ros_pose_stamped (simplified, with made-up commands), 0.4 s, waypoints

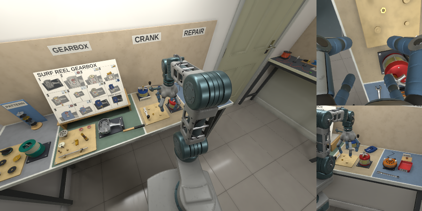R 525 40 139, 0 -1 -100, 75 -66 0, 92, tips 0 -54 158, 56 0 158, 0 57 158, -55 0 157. Camera 19 154 668, 68 -8 -72, -11 -99 0
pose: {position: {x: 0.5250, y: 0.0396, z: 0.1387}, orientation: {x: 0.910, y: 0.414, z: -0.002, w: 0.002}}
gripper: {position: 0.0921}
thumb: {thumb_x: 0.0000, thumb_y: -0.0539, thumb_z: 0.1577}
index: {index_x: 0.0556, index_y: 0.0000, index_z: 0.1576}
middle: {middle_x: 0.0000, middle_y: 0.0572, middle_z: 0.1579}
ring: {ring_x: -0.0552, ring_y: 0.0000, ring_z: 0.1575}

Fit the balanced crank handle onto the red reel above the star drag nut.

pose: {position: {x: 0.5218, y: 0.1002, z: 0.1187}, orientation: {x: 0.980, y: 0.200, z: -0.002, w: 0.000}}
gripper: {position: 0.0598}
thumb: {thumb_x: 0.0000, thumb_y: -0.0404, thumb_z: 0.1578}
index: {index_x: 0.0378, index_y: 0.0000, index_z: 0.1576}
middle: {middle_x: 0.0000, middle_y: 0.0373, middle_z: 0.1579}
ring: {ring_x: -0.0373, ring_y: 0.0000, ring_z: 0.1576}
